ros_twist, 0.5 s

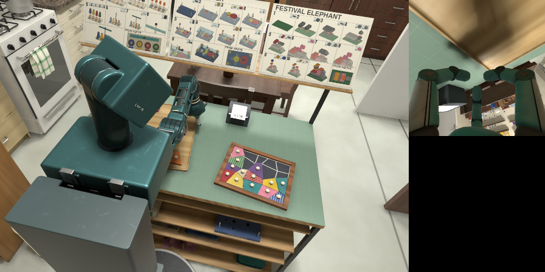R 710 -38 77, 50 -1 -87, 77 46 44, 28, tips 0 -22 137, 19 11 136, -19 11 136. Base. Camera -291 -212 965, 70 9 -71, 20 -98 8

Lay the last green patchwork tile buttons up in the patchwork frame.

twist: {linear: {x: -0.011, y: 0.272, z: 0.001}, angular: {x: 0.72, y: 0.01, z: -0.96}}
gripper: {position: 0.028}
thumb: {thumb_x: 0.000, thumb_y: 0.000, thumb_z: 0.000}
index: {index_x: 0.000, index_y: 0.000, index_z: 0.000}
middle: {middle_x: 0.000, middle_y: 0.000, middle_z: 0.000}
cmd_vel: {linear: {x: 0.000, y: 0.000}, angular: {z: 0.000}}
